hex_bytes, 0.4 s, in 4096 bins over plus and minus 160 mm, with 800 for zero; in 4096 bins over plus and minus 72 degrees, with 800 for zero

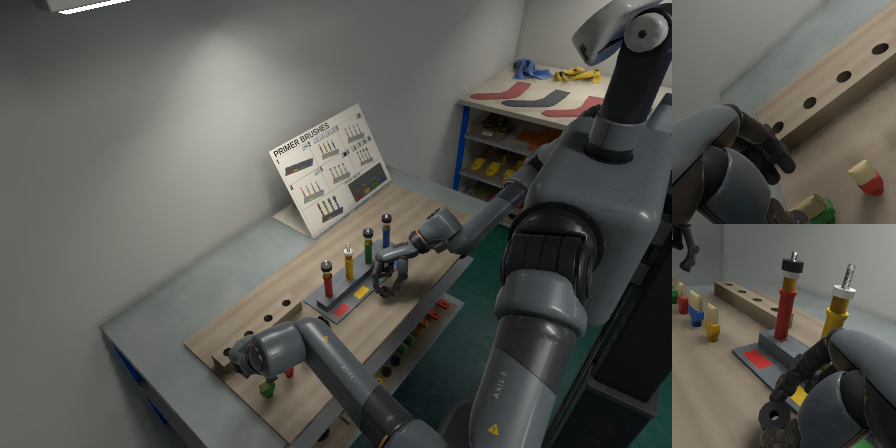R 79 831 759, -25 86 -45, -97 -18 19, 11, tips 17 26 123, 25 62 125, 6 45 63, -14 43 56. L -199 781 496, 0 100 1, 75 1 -66, 34, tips 17 -22 123, 26 -72 125, 6 -72 124, -13 -41 66. Camera 875, -4 63 78, 100 6 0

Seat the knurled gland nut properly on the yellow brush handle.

7E67638398B58DF942FFF800800800800800800800800800800800800800800800800800800A70800800800800800800800800800800800800
